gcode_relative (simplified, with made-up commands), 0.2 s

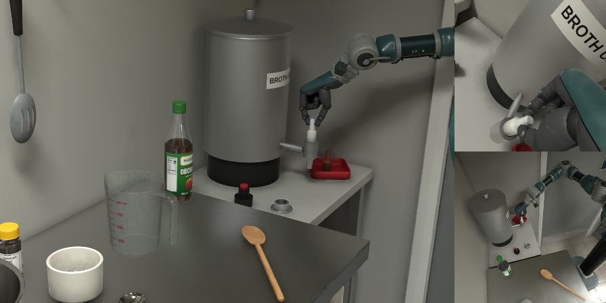R 512 -381 190, 3 1 -100, 100 -4 2, 2, tips 15 34 123, 16 56 125, 7 45 63, -10 42 56, -22 42 51. Base. Camera -52 1382 776, 39 -85 -35, -91 -42 3

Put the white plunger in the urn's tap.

G91 G1 X0.4 Y0.7 Z-8.1 A0.0 B0.0 C0.0 S0.0
M100 (ring) 0.5 1.5 -0.8
